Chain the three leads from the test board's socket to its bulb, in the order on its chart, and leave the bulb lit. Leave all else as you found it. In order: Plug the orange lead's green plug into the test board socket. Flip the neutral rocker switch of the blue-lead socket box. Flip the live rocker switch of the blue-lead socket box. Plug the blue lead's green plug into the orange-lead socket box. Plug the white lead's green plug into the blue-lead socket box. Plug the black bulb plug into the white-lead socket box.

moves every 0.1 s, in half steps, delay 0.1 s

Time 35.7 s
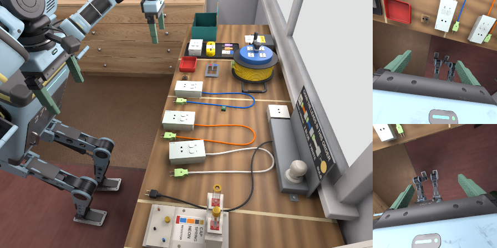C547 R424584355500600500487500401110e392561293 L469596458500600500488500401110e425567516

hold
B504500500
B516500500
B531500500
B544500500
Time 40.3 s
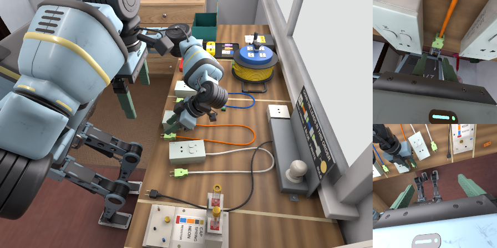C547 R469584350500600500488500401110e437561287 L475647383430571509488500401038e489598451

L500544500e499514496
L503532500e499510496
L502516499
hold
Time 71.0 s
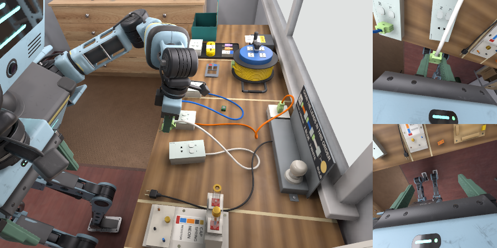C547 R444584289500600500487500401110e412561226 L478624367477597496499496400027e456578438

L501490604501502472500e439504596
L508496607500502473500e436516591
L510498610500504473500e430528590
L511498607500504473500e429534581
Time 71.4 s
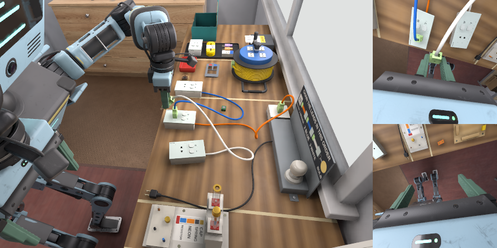C547 R444584289500600500487500401110e412561226 L478621390499600496496496400027e442578460

L509498606500502473500e427546575
L509498606500502473500
L512502609500502473500
L515506606500504470500
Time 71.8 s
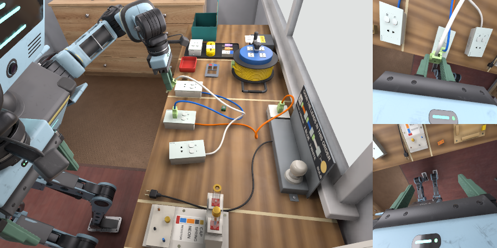C547 R444584289500600500487500401110e412561226 L480620414519598495493496400027e426588476

L519522601500504470500
L524538592499502468500
L530558583499502468500
L532568569500502470500
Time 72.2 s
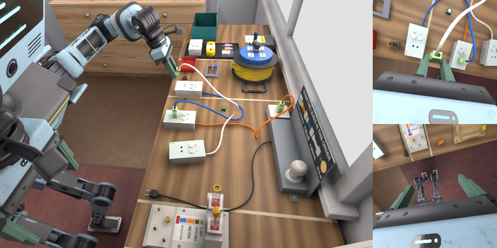C547 R444584289500600500487500401110e412561226 L485625436540591494490497401027e406599487

L528560547499502476500
L522546529500502483500
L511526514
L504510505
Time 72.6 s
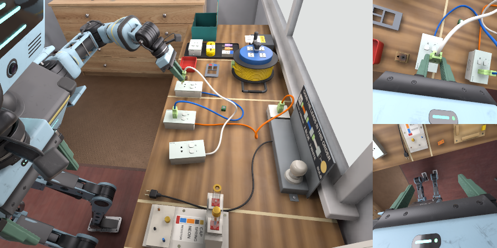C547 R444584289500600500487500401110e412561226 L490638447556583492488499401027e394605490

hold
hold
L502500506499500498500
L502504513
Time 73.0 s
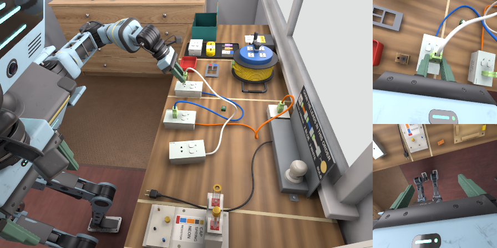C547 R444584289500600500487500401110e412561226 L491639448556582493488500401027e393605490

L501508512
L501512504
L500512500
L500510500
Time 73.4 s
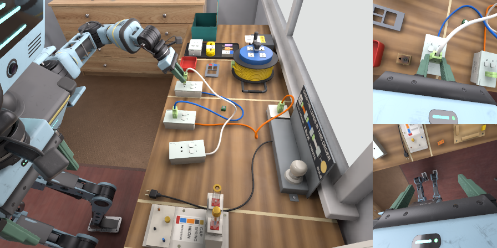C547 R444584289500600500487500401110e412561226 L491641450557582492487499401027e392606490

L500508500
L501506502
hold
L502502506
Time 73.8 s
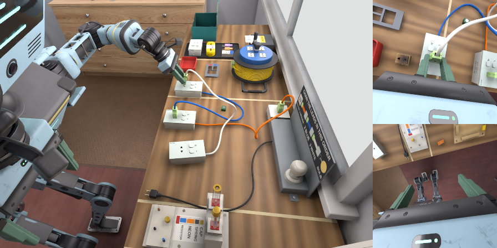C547 R444584289500600500487500401110e412561226 L491642450557582492487499401027e392606490

L503502508
L503502508
L505502504500500497500
hold
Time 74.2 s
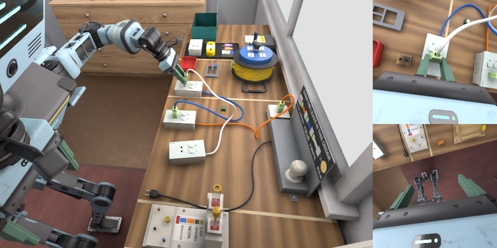C547 R444584289500600500487500401110e412561226 L492642451557582492487499401027e392606490

L506502501500500493500
L506504501498500491500
L500504500498498487500
L497504500498498484500
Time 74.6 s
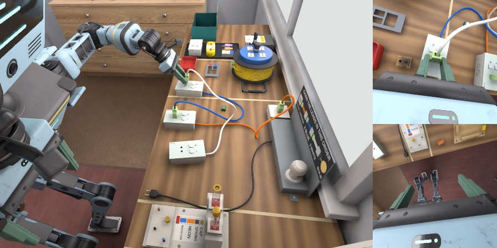C547 R444584289500600500487500401110e412561226 L493643451561579492488499401027e390606490

L494504499498500484500
L493504500498500487500
L494504499498500491500
L497504500
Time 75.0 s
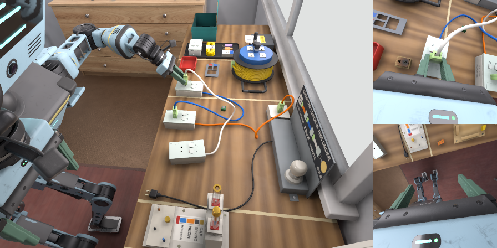C547 R444584289500600500487500401110e412561226 L492643451570571491488499401027e384607490

hold
hold
L499510498500500503500
L499518498
L499524498
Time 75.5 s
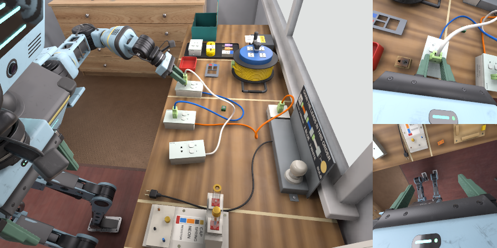C547 R444584289500600500487500401110e412561226 L492644451571570491488500401027e383608490

L500524500
L500528500
L500532500
hold
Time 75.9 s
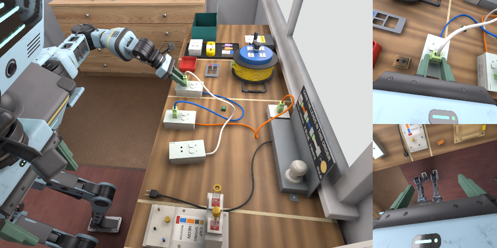C547 R444584289500600500487500401110e412561226 L492646451572569491488500401027e383608490

hold
L500516500
L500508500
L500502500
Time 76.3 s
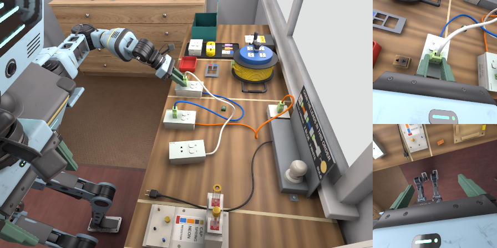C547 R444584288500600500487500401110e412561226 L492646451572569491488500401027e383608490

L500498500
hold
hold
hold
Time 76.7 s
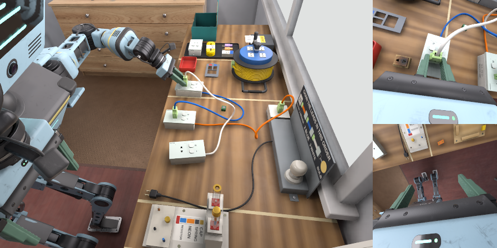C547 R444584289500600500487500401110e412561226 L492646451571570491488500401027e383607490

L500500500498500501515
hold
hold
hold
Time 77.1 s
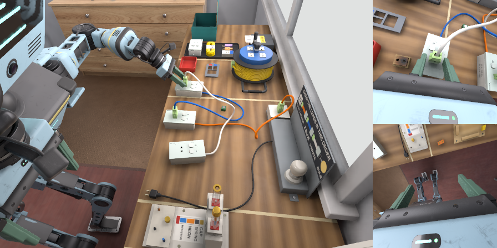C547 R444584289500600500487500401110e412561226 L492646451570571491488499401042e383607490

L490494500502500506500
L472486503504502515500
L452480496505502524492
L437472480506502531500
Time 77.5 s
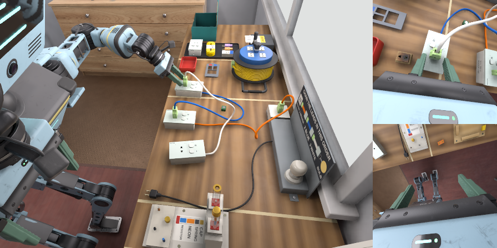C547 R444584289500600500487500401110e412561226 L488644452565576491487500401042e383607490

L435468454506502535500
L441472425505504534500
L449476406506504531500
L456480398506502531500
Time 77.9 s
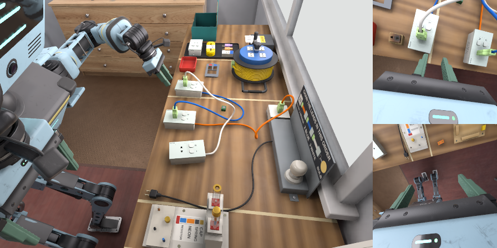C547 R444584289500600500487500401110e412561226 L474638439545589494485500401034e388605490

L465484394506502531500e620468473
Re497496500 L474490389506502531500e630458460
L484496389506502531500e631454444
L490500390507502530500
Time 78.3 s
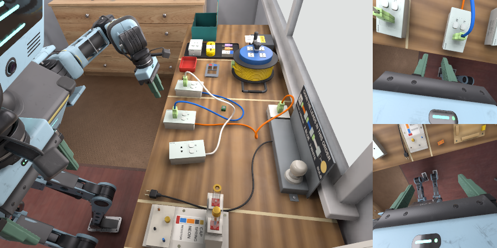C547 R444584289500600500487500401110e412561226 L468635416524597497484501401034e412598485

L493502390506502528500
L494502389504502529500
L494500389504502529500e598472401
L494500389504502529500e586474395
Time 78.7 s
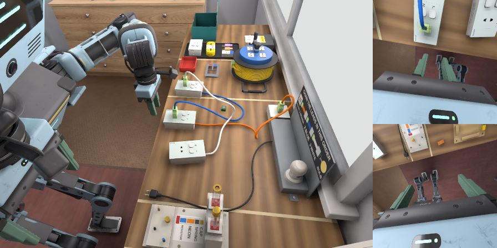C547 R444584289500600500487500401110e411561226 L466635392502600502482502402034e439591467

L494500389503502528500e575484391
L496500388503502528500e567496387
L495500391505502526500e556500385
L496502388506502528500e547502380
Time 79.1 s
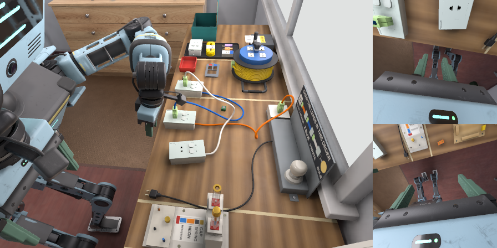C547 R444584289500600500487500401110e411561226 L465635368481598505480502402034e456587443

L498508391504502529500e537512380
L504514392503502528500e529524378
L511524394503502528500e519532378
L517534402504502529500e507536377
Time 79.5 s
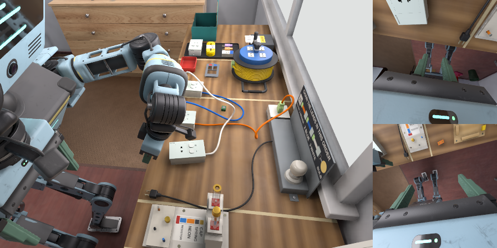C547 R444584289500600500487500401110e411561226 L465637344460591510478501402034e464589416

L517536417504502525500
L516538435503502518500e492526403
L513526460501502512500e489506438
L508510484e494500472
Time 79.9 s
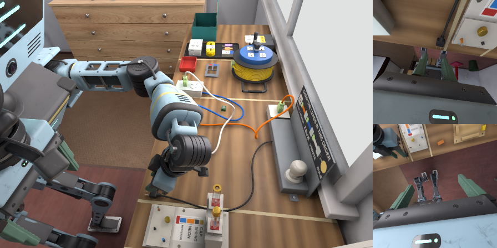C547 R444584289500600500487500401110e411561226 L468645327445582514477500403034e465596392

hold
hold
hold
hold
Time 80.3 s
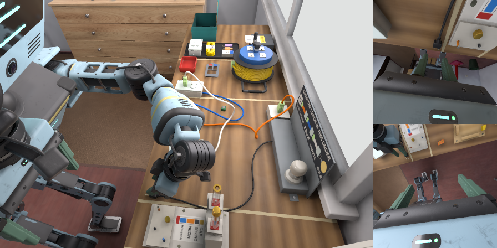C547 R444584289500600500487500401110e411561226 L468645326444582513476500403034e464596388

L497520500500496500500
L496538498500494500500
L497546500500496500500
L500544500
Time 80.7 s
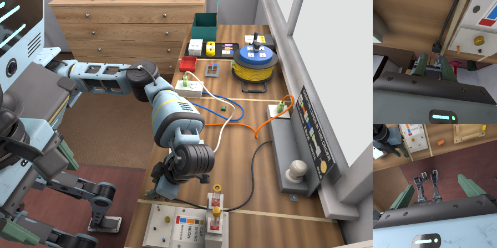C547 R444584289500600500487500401110e411561226 L468650326444582512479500402034e464599389

L500536500
L500526500
L500514500
hold
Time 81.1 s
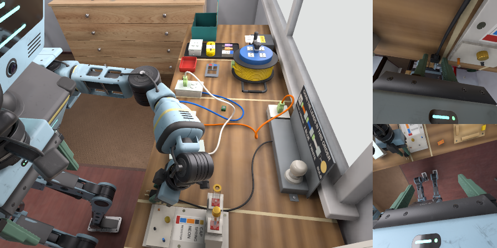C547 R444584289500600500487500401110e411561226 L468657326444582512479500402034e464603389

hold
L500500500500500500466
hold
hold
hold
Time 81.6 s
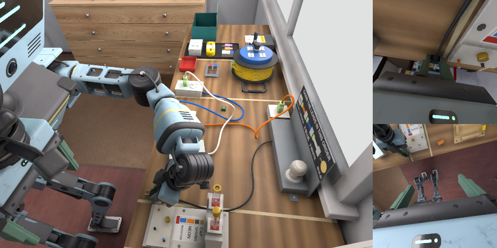C547 R444584289500600500487500401110e411561226 L468657326444582512479500402023e464603389

hold
hold
L502476499500498490500
L503452500498496481500
L506430501498496471500e500434527
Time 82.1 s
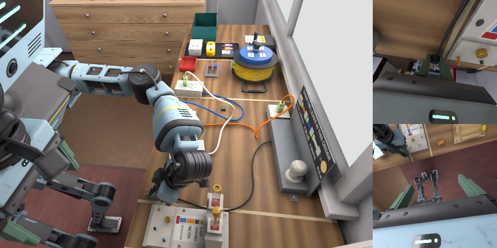C547 R444584289500600500487500401110e411561226 L468654326448585511480501402023e464602389

Re500500500 L509426506498496467500e496424531
L512436513496494465500
L517454522498494464500
L520474530498494464500
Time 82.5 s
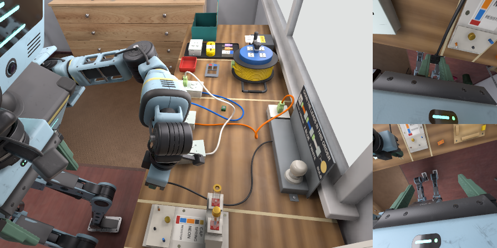C547 R444584289500600500487500401110e411561226 L470640328470595508485503401023e464587397

L521484534498494464500
L522492539498494464500
L521496542498496464500
L522496543498496464500
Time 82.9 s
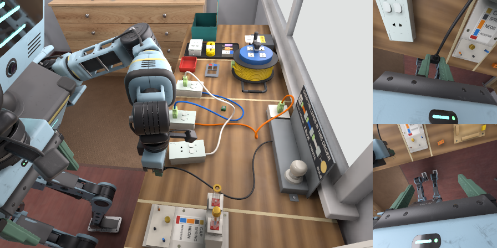C547 R444584289500600500487500401110e411561226 L475637336497600505490505401023e462579408

L525496544498494464500e484470549
L524498542498494464500
L521498542498494464500
L521496542498494464500
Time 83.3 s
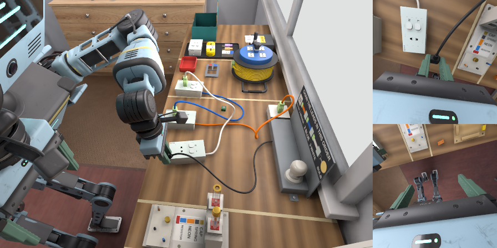C547 R444584289500600500487500401110e411561226 L480636345524597504495505400023e459573418

L522498543498494464500
L521500542498494464500
L520502540498494464500e498516534
L520506537498494464500e501522532
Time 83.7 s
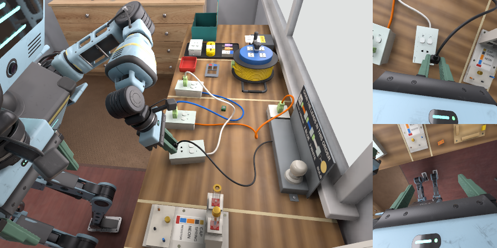C547 R444584289500600500487500401110e411561226 L485636354549587504501504400023e456570427

L519510536499494466500e500514523
L515510526498496471500
L510510517499498478500
L504506509
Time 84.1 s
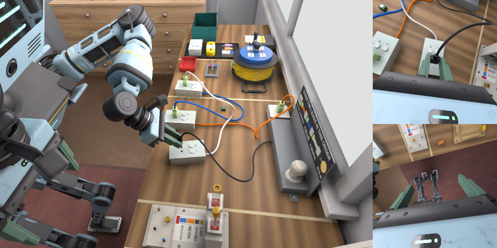C547 R444584289500600500487500401110e411561226 L489638361568573504505501400023e457574432

hold
hold
hold
hold
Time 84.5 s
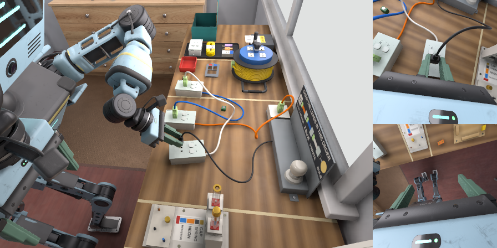C547 R444584289500600500487500401110e411561226 L489638361570571504505501400023e457575432

L500500500499500498500
hold
hold
L503510498500498500500
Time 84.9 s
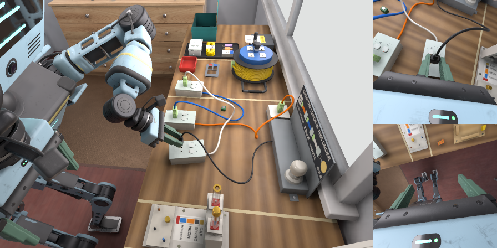C547 R444584289500600500487500401110e411561226 L489638361570571504505501400023e457575432

L505520496
L503520498
L500512500
L500506500
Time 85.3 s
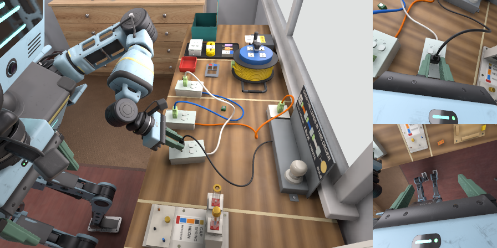C547 R444584289500600500487500401110e411561226 L490642361570571505506501400023e458577431

L500506500
L500506503
L501506504501500502500
L500506507
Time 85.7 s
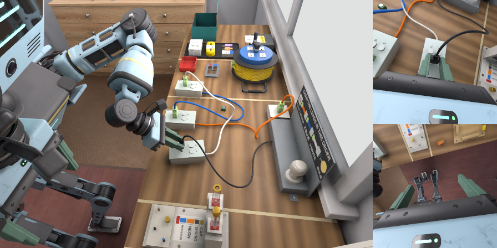C547 R444584289500600500487500401110e411561226 L489642361571570504506501400023e458577431

L503506508
L503506508502498499500
L505506506500498497500
L505506504501500494500
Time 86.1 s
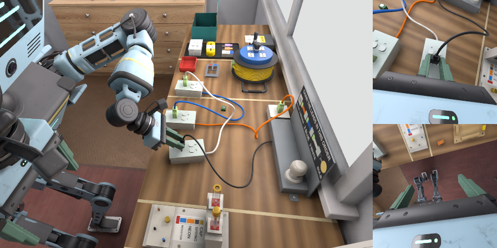C547 R444584289500600500487500401110e411561226 L490643362571570505506501400023e458577432

L504502502501500492500
L501504502502500486500
L498506501502500483500
L494508499501500484500
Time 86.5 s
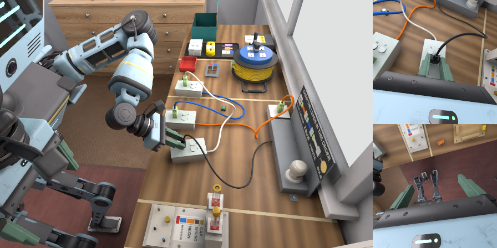C547 R444584289500600500487500401110e411561226 L490643362577564506506501400023e458578431

L494508499500500487500
hold
L497506500
hold
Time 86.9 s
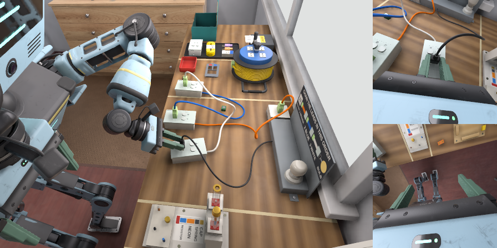C547 R444584289500600500487500401110e411561226 L490643362582557506506501400023e460579428

hold
hold
L499510498
L499518498
L500522500
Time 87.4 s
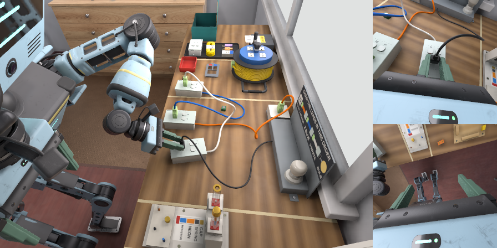C547 R444584289500600500487500401110e411561226 L490644362582557506507501400023e460580428

L500526500
L500532500
L500532500
L500530500
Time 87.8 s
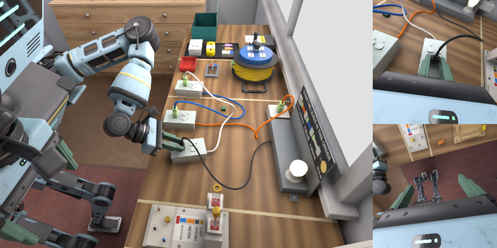C547 R443584289500600500487500401110e411561226 L489646362583555506507500400023e461581427

hold
L500520500
L500512500
L500506500
